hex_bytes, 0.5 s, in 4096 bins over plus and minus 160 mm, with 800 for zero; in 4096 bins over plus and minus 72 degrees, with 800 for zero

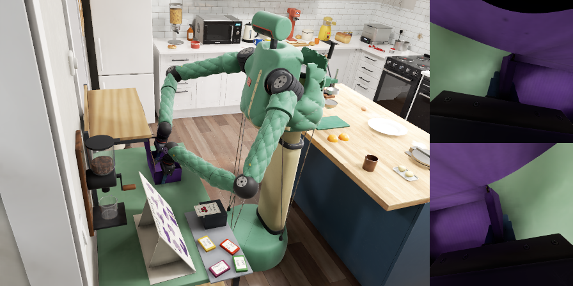R -287 1167 1748, -24 97 -9, -36 0 93, 9. L -220 1174 1537, -23 97 -8, -33 0 95, 10. Base. Camera 1194, 3 51 86, 100 -6 0

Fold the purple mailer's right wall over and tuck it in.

7D37FF8908048007FCF147FC8007FA800803803EAE800800800
